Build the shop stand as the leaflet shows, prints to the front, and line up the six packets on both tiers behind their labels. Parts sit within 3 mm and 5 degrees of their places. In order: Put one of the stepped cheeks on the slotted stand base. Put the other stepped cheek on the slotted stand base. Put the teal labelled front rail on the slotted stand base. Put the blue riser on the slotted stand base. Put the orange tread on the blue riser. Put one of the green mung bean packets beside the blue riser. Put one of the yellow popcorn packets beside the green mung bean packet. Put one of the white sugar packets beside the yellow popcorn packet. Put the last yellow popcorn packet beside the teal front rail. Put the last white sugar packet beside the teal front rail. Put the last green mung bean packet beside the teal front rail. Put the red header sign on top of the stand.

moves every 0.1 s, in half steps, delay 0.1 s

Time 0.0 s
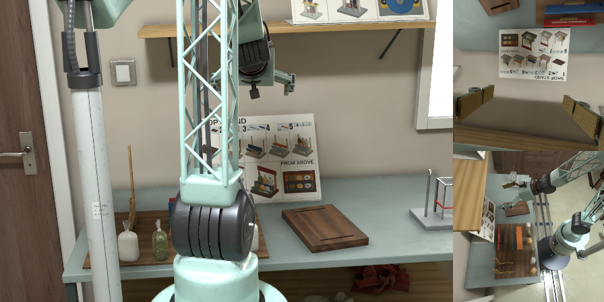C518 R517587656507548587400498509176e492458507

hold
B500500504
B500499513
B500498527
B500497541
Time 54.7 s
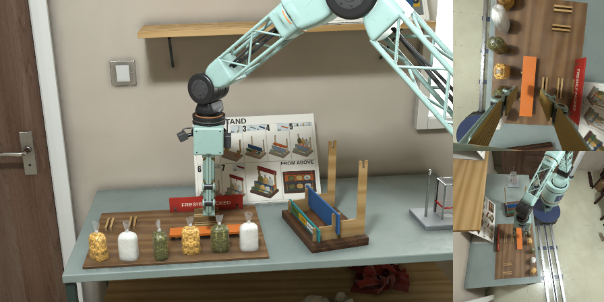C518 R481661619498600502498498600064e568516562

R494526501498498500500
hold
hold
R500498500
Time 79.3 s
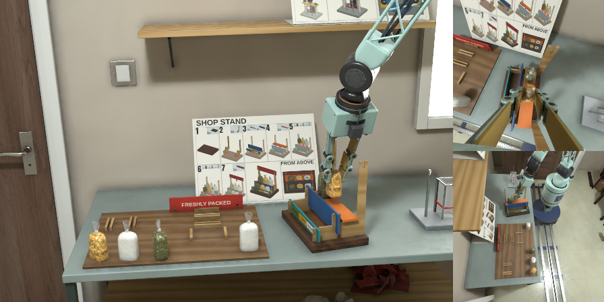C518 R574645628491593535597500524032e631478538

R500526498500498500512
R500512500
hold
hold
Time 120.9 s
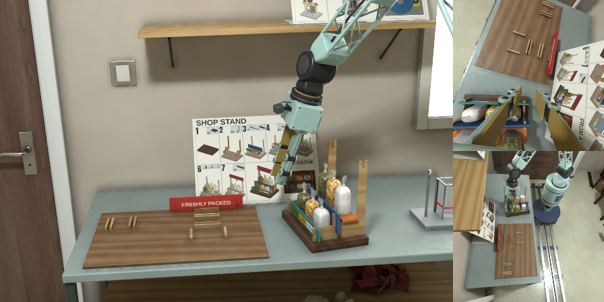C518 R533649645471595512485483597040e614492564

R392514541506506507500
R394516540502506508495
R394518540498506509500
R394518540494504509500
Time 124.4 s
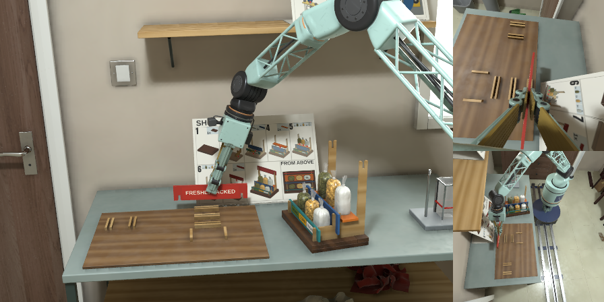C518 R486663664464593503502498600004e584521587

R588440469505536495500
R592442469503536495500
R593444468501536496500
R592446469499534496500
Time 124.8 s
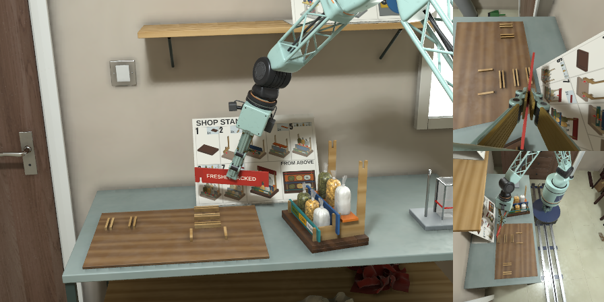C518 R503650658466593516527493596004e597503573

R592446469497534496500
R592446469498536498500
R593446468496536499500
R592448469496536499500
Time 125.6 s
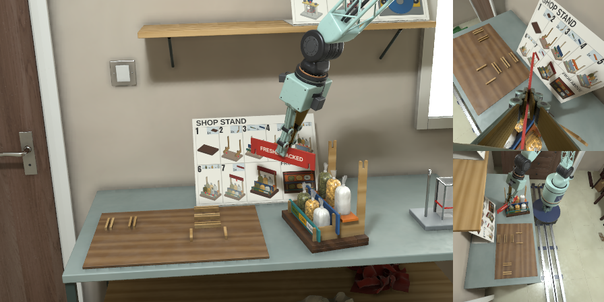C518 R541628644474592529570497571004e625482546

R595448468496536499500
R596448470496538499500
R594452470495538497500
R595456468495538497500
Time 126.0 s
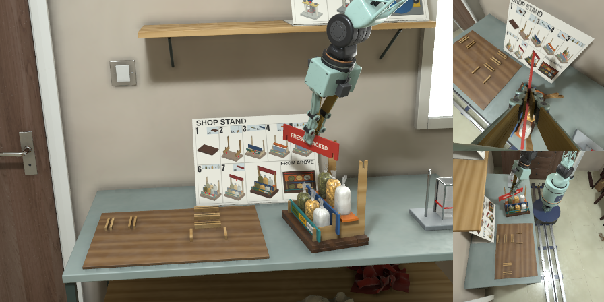C518 R560617638479592533585501552004e639475532

R596470470497536496500
R588488471497534496500
R559512481497524495500
R531524492499514494500
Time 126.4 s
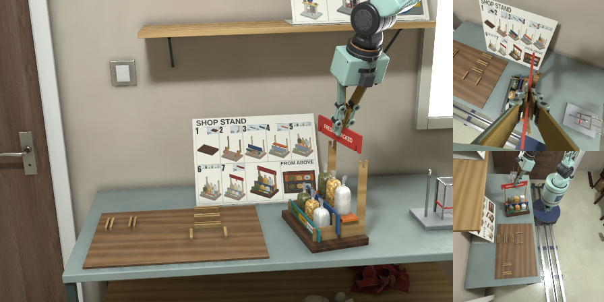C518 R579610631487593535595502530004e650472519

R510524500
hold
hold
hold
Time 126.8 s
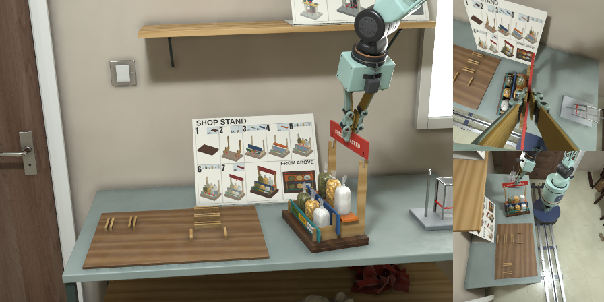C518 R583614629491593536597500524004e649472519

R498510500498500500500
R498520500
R498530500
R500532498
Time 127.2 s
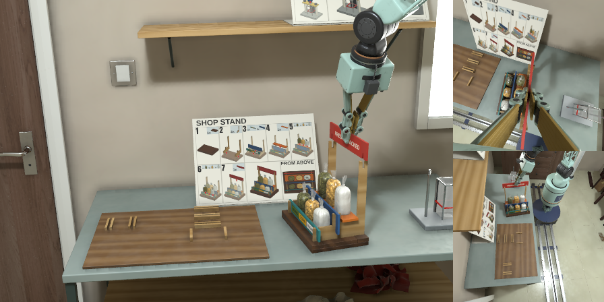C518 R583616630491593535597500524004e648472521

R500534498
R500534500
R500530500
R500526500
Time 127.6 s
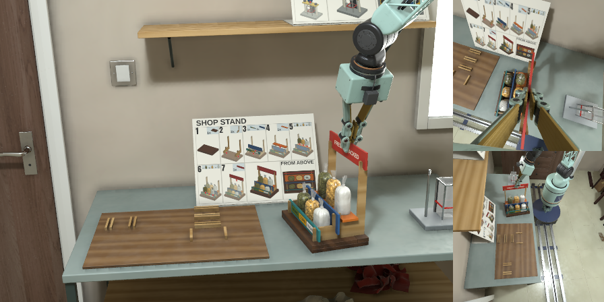C518 R583623630491593535597500524005e646473524

R500516498
hold
hold
hold
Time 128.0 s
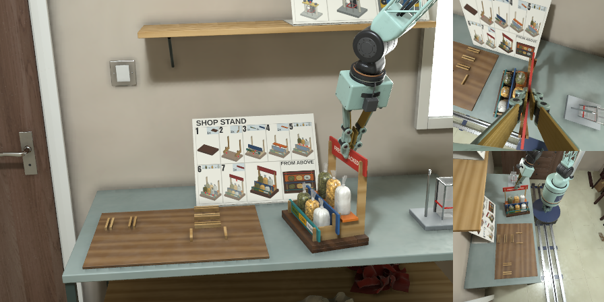C518 R583626629491593535597500524005e645473526

R500500500500500500512
hold
hold
hold
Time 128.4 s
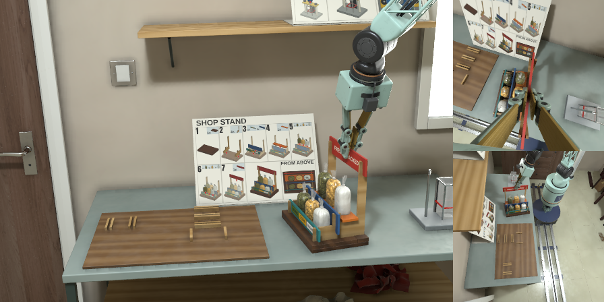C518 R583626629492593535597500524013e645473526

hold
hold
R500476500
R500452500500500500508
R500432500499500504500
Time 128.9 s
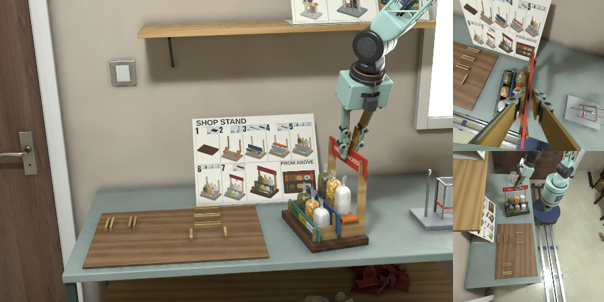C518 R583625630492593535597500524018e645473525

R498432500497500507530
R500440502498498509500
R500452500500498508535
R500458502500498508500
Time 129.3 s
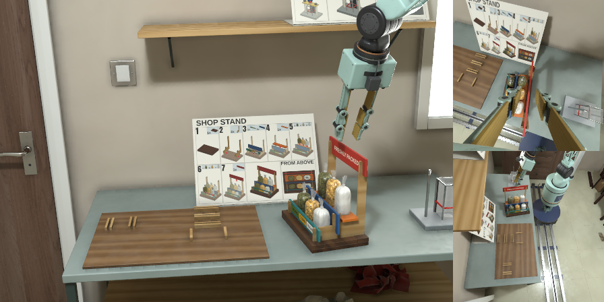C518 R583611629488593534597504524048e651472518

R500456500500498508500
R500454500500498508500
R498456500500498508500
R500470500
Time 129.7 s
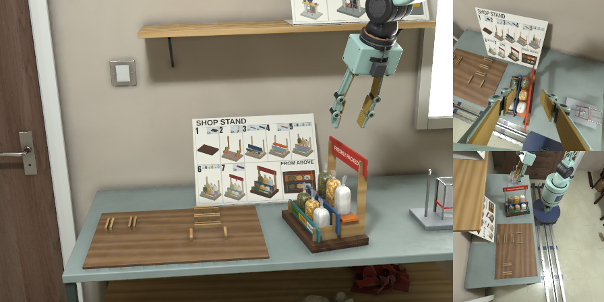C518 R583603630482592534596510526070e655471513

R500490502498500502500
hold
hold
hold
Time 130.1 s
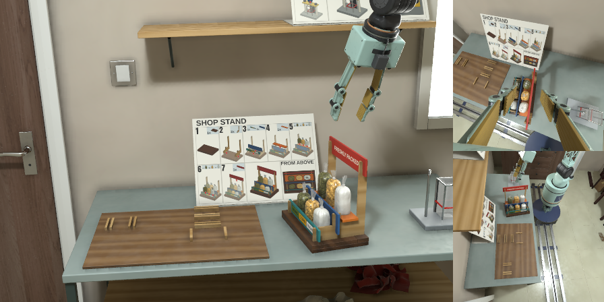C518 R583599630479592533596512526070e657471511

R500500500
hold
hold
hold
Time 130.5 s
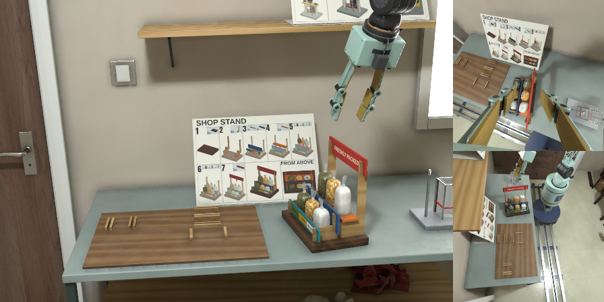C518 R583599630479592533596512526070e657471511

hold
hold
hold
hold
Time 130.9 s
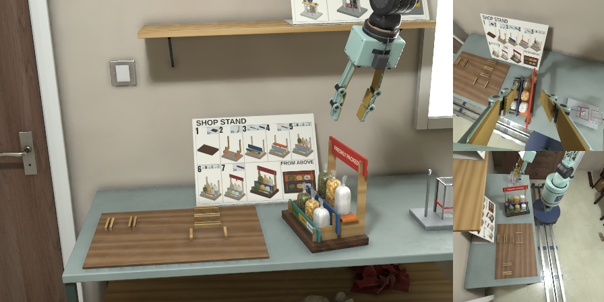C518 R583599630479592533596512526070e657471511

done
